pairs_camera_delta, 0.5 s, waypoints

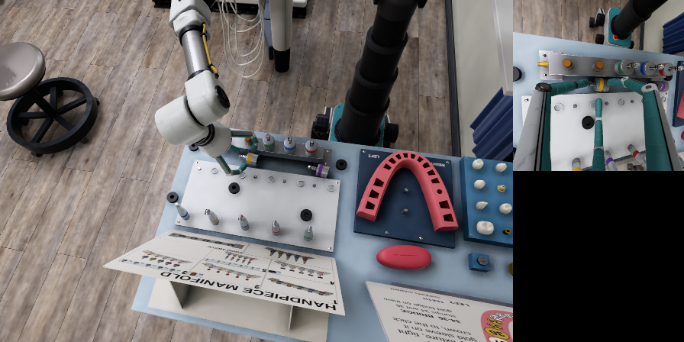R -33 -43 952, 40 19 90, 76 48 -44, 42, tips 0 -28 199, 24 13 199, -24 14 200. Base. Camera 868, -8 -45 -89

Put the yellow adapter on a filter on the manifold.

position x=+12 y=+6 z=+26 rotation rx=-1.2 ry=-0.6 rz=+1.5 grip=-1 thumb thumb_x=+0 thumb_y=+1 thumb_z=+0 index index_x=+0 index_y=+0 index_z=+0 middle middle_x=+0 middle_y=-1 middle_z=+0 | base forward=+0 left=+0 turn_left=+0.0
